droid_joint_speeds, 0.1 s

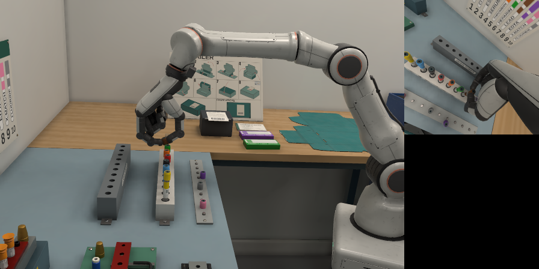R joints -16 26 65 -21 80 -30, 684 210 109, -25 -11 -96, 89 37 -28, 2, tips 25 49 154, 26 81 156, 9 64 89, -14 61 80, -31 60 73. Torso joints 337. Camera 268 1184 514, 29 -90 -33, -95 -32 6

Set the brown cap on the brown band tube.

[0.01, -0.03, 0.07, 0.02, -0.05, 0.01, 1.00, 0.000, 0.000, 0.000, 0.000, 0.000, 0.000, 0.000, 0.000, 0.000, 0.000, 0.000, 0.000, 0.000, 0.000, 0.000, 0.000]
